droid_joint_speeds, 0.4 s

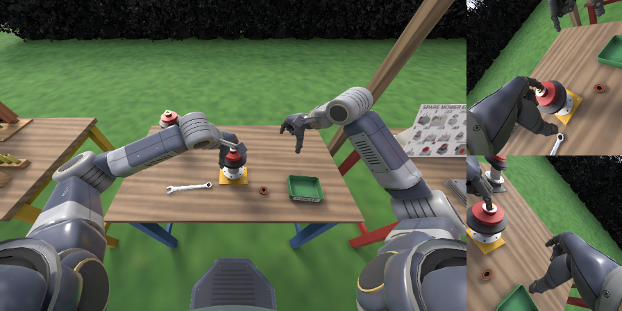R joints 52 68 -62 102 60 -85 17, 525 -210 1066, 0 0 -100, 94 34 0, 63, tips 15 -7 124, 15 100 125, 6 43 74, -10 40 66, -21 40 59. L joints 29 73 -77 107 49 -81 46, 479 17 1027, 0 0 -100, -90 44 -1, 58, tips 15 1 125, 21 -102 124, 6 -44 74, -10 -40 66, -22 -39 60. Torso joints 616. Base. Head 0 50. Camera 111 -4 1473, 64 0 -77, 0 -100 0

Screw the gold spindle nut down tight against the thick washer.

[-0.02, 0.00, 0.00, -0.02, 0.00, 0.01, 0.00, 0.34, 0.000, 0.000, 0.000, 0.000, 0.000, 0.000, 0.000, 0.000, 0.000, 0.000, 0.000, 0.000, 0.000, 0.000, 0.000, -0.06, 0.01, 0.04, -0.20, 0.03, 0.08, -0.12, 0.47, 0.000, 0.000, 0.000, -0.003, 0.013, 0.000, 0.000, 0.000, 0.000, 0.000, 0.000, 0.000, 0.000, 0.000, 0.000, 0.000, 0.000, 0.000, 0.000, 0.00, 0.00]
